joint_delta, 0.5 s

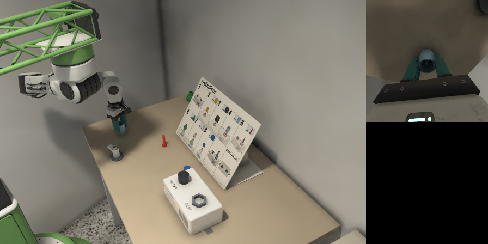R joints -105 75 113 127 -63 -82 -131, 546 179 798, 0 1 -100, -97 -24 0, 39. Torso joints 398. Base. Camera -74 -1001 1758, 53 61 -59, 73 -68 -5

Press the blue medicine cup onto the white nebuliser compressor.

R516514470529473476469490 T501 B500500500
